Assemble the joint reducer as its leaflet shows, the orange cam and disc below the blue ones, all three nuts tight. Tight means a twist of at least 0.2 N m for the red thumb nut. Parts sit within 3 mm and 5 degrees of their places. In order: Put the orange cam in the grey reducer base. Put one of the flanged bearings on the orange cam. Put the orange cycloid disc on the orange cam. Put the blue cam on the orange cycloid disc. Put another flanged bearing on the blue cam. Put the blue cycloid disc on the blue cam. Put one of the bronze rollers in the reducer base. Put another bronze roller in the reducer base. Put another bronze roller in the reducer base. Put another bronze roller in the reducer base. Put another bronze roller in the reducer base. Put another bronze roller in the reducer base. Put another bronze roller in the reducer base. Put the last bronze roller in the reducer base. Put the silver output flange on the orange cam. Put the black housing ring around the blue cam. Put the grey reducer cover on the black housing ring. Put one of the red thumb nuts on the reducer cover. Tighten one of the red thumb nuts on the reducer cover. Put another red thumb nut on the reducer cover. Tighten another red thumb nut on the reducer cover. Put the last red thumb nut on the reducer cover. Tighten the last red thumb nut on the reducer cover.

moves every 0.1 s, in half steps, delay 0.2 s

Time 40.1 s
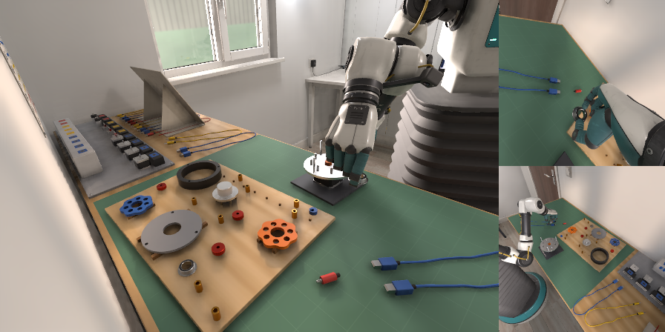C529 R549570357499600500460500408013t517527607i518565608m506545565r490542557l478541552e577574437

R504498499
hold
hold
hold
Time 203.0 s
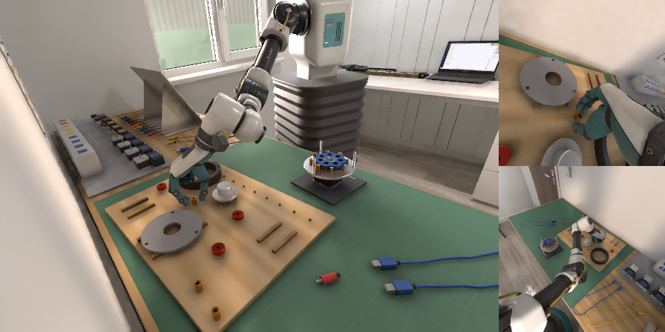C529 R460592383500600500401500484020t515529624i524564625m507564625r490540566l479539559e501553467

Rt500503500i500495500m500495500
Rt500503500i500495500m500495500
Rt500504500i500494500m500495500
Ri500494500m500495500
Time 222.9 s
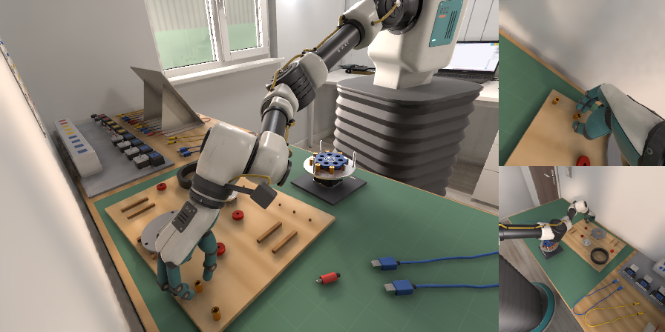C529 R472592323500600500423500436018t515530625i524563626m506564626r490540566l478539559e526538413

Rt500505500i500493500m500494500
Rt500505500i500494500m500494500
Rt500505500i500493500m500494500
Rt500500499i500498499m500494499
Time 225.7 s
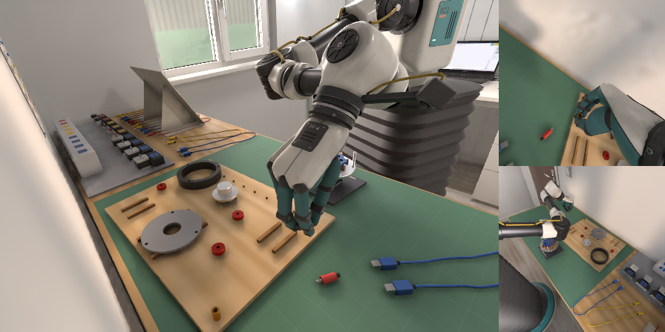C529 R519564323499600499421499439003t515537624i524554626m506555625r490543556l478542551e520530417

hold
hold
hold
hold
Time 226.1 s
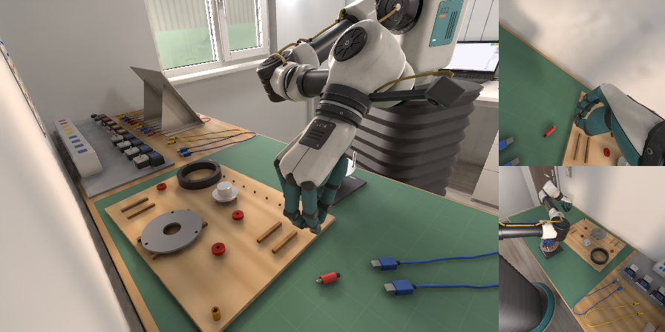C529 R519564323500600500421499439003t515537624i524554626m506555625r490543556l478542551e521531417

R502498501
hold
R502498501
R502498501
hold
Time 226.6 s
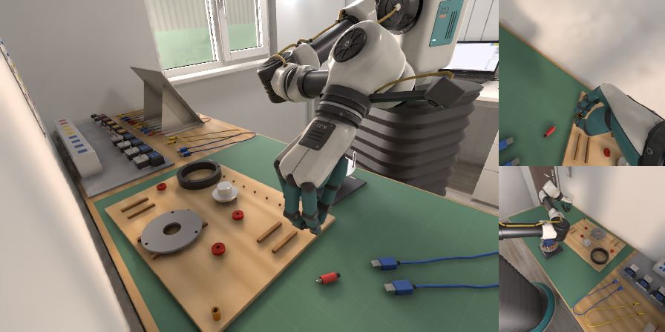C529 R519564323500600500421500439003t515537624i524554626m506555625r490543556l478542551e521532417

R502496501
hold
B495502500
B485505500
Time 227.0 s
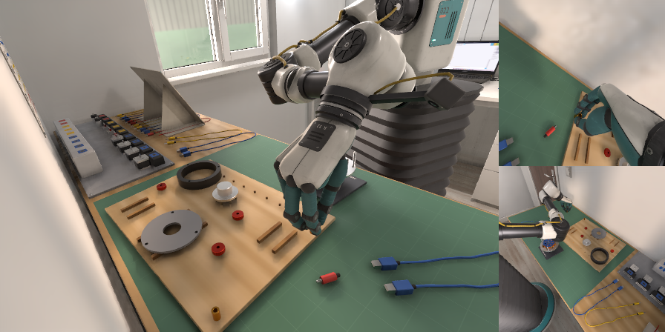C529 R519564323500600500421500439003t515537624i524554626m506555625r490543556l478542551e521532417

B474507501
B464510501
B455513500
B448515500
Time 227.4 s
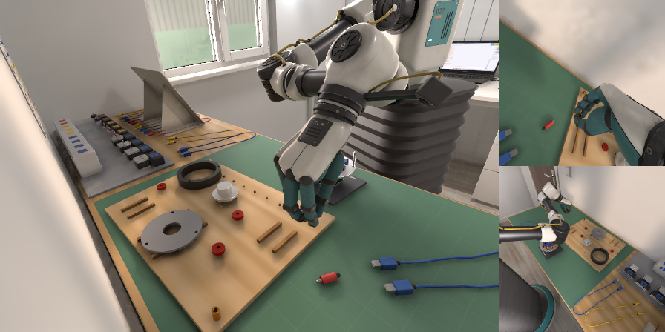C529 R519564332499600500421499439003t515537624i524554626m506555625r490543556l478542551e520531428

B442516501
B439517501
B438518500
B438518500
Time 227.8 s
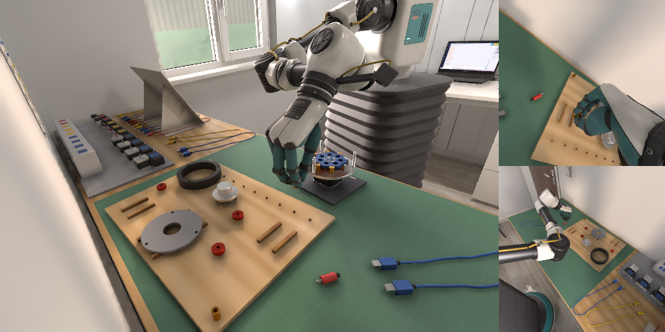C529 R518564359500600500421500439003t515537624i524554626m506555625r490543556l478542551e519532453

B439517501
B443516501
B449515501
B456513500
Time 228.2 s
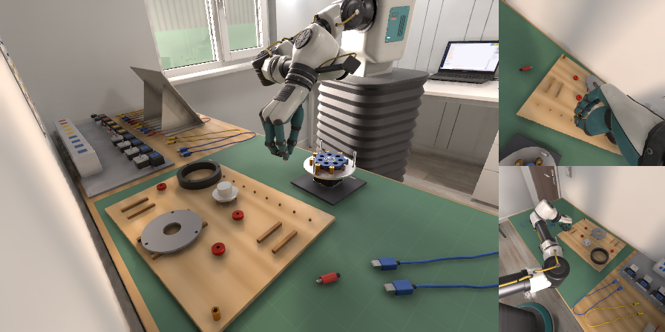C529 R516564390500600499421499439003t515537624i524554626m506555625r490543556l478542551e518532480

B465510500
B475507500
B486504500
hold
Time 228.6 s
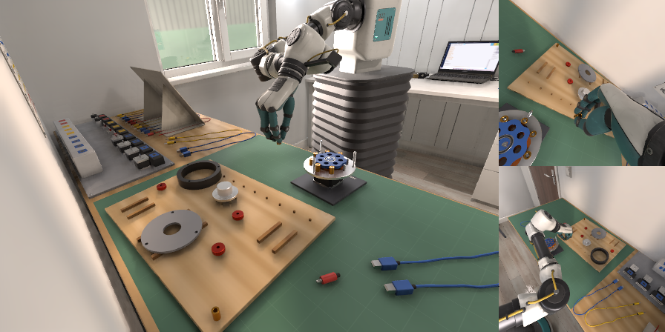C529 R515564404500600499421499439003t515537624i524554626m506555625r490543556l478542551e517533496

hold
hold
hold
hold
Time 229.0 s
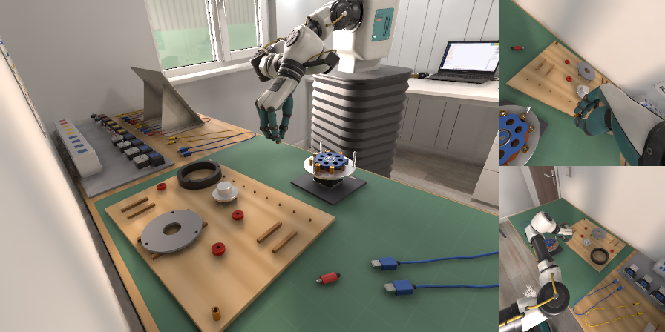C529 R516565403500600500421500439003t515537624i524554626m506555625r490543556l478542551e517533498

hold
hold
hold
R519498496
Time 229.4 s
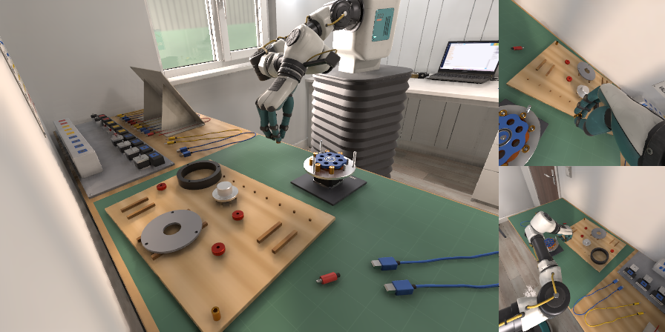C529 R516564404500600500421499439003t515537624i524554626m506555625r490543556l478542551e517532498

R541500494
R564502488500502500500
R578502485
R594502482
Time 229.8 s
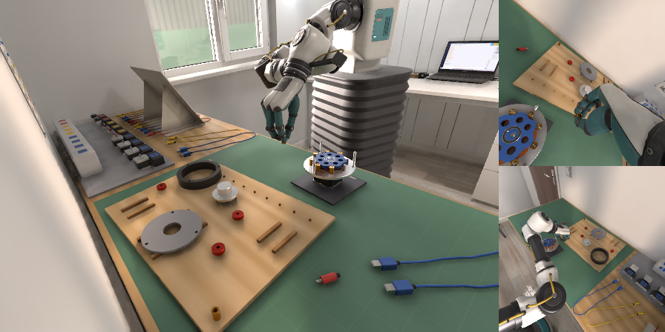C529 R522565403500600499421499439003t515537624i524554626m506555625r490543556l478542551e526544493

R601502481502502501500
R597502481
R590502483500502500500
R578502487
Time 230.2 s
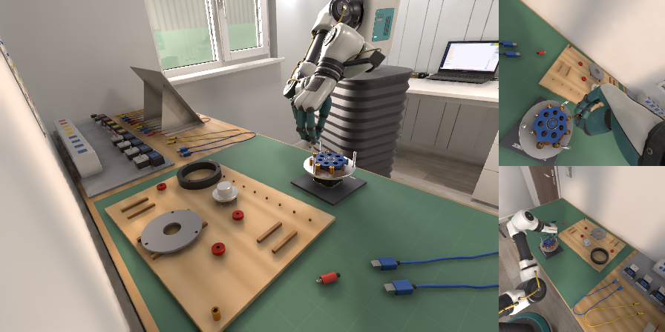C529 R542566398500600500420500440003t515537624i524554626m506555625r490543556l478542551e551558482

R564500490
R548500492
R536498495
R522498500t500508498m500497499
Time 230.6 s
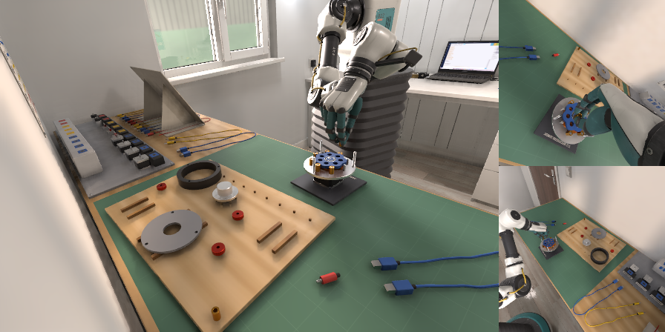C529 R555567396500600500420500441003t515537624i524554626m506555625r490543556l478542551e568561478

hold
hold
hold
hold
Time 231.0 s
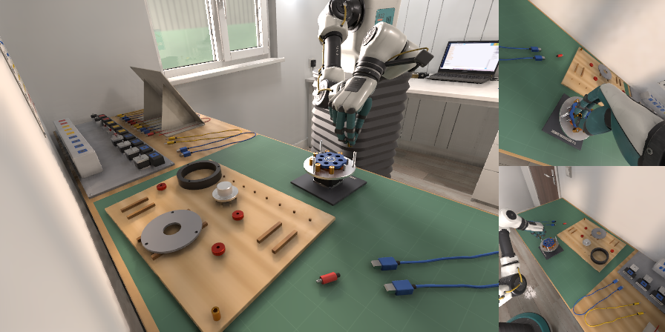C529 R558567395500600500420500441003t514537624i524554625m506555625r490543556l478542551e570562478

hold
hold
R499494504
hold
R500496504
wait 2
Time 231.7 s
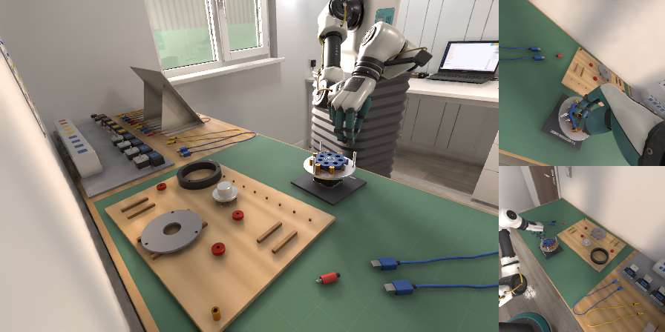C529 R557567396500600500420500441003t514537624i524554625m506555625r490543556l478542551e570562478

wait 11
Rt502508497m500496498
hold
hold
R500510500
R500524500
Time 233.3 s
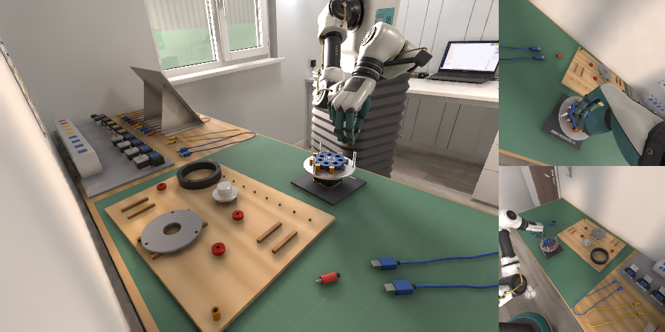C529 R558567396500600500420500441003t515537624i524554626m507555625r490543556l478542551e570562478

R499530502
R499524502
R501520503
R501514503
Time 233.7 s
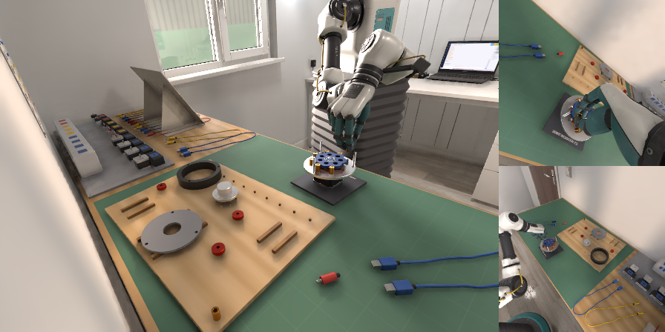C529 R557572395500600500420500441003t515537624i524554626m507555625r490543556l478542551e569563480

R501506503
hold
hold
hold
